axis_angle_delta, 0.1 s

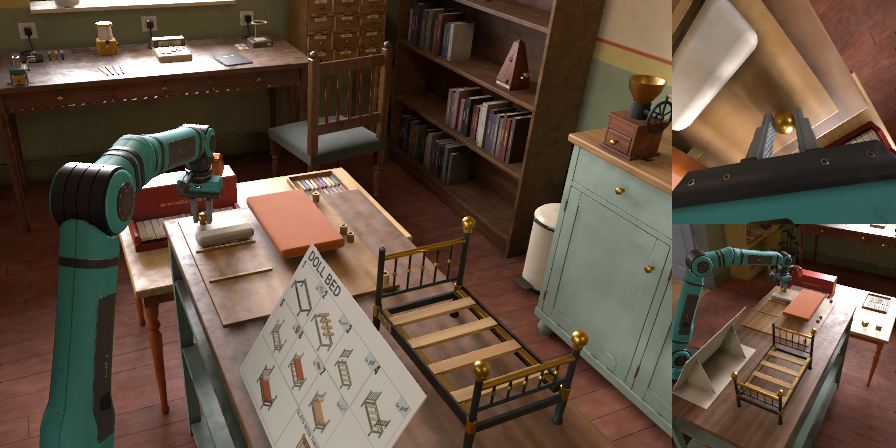R 577 596 28, 0 0 -100, -79 61 0, 26. Base. Camera 13 -867 889, 49 72 -49, 83 -55 3

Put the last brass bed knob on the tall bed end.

position: 0.0 0.0 0.6; rotation: 0.75 -0.67 0.02 0.1; gripper: 0.1
base: 0.0 0.0 0.0
